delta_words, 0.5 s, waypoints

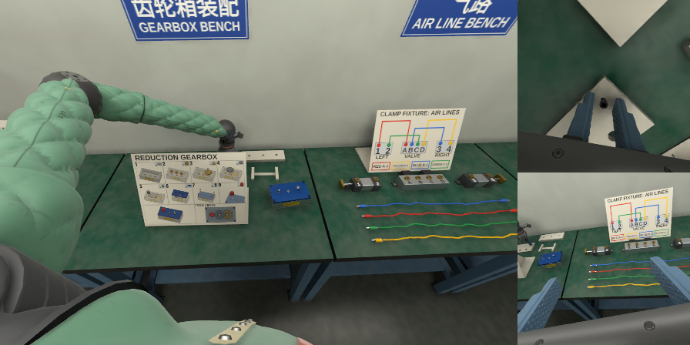R 658 220 107, -17 50 85, 98 -1 20, 110. L -147 744 748, 0 100 0, 57 0 -82, 24. Base. Head 16 47. Camera 1592, 0 74 68, 100 0 0

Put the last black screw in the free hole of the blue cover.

R right 0 tipaway 0 L right 0 close 24 B500500500 E500500
